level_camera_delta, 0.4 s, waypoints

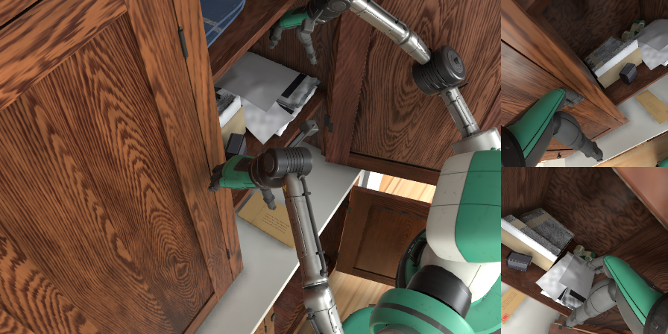R 58 817 931, 0 100 0, -82 0 57, 96, tips 15 -12 123, 21 106 124, 4 106 125, -13 107 122, -28 104 102. L -54 835 538, 0 100 0, 82 0 -57, 96, tips 15 12 123, 21 -106 124, 4 -106 125, -13 -107 122, -28 -104 102. Camera 1423, -5 81 58, 100 6 0

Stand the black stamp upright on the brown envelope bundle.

R491505485506500497488t500511501i500489501m500488500r500488500l500491504 L500500500
